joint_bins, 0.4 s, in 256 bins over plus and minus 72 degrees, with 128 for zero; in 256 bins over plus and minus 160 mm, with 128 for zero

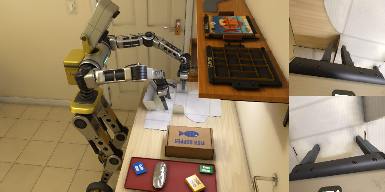R joints 101 3 -124 86 -92 57 -91, 483 5 17, 26 -2 -96, -9 -100 0, 109. L joints 95 15 -115 52 -71 75 -152, 584 146 55, 0 0 -100, -9 -100 0, 26. Torso joints 414. Base. Camera 541 -1401 1060, -12 81 -57, 99 12 -4

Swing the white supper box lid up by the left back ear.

128 128 128 128 128 128 128 254 128 128 128 129 128 128 129 0 128 128 128 128
